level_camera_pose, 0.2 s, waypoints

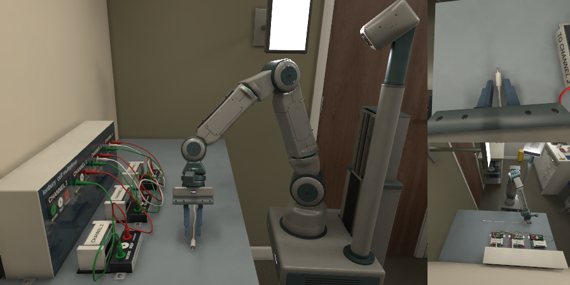R -49 494 703, 2 88 -47, -100 0 -4, 20. Base. Camera 530, 1 32 95, 100 -2 0
R488624426502588453400500496020 B500500500

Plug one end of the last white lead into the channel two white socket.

R488627424501588453400500497020
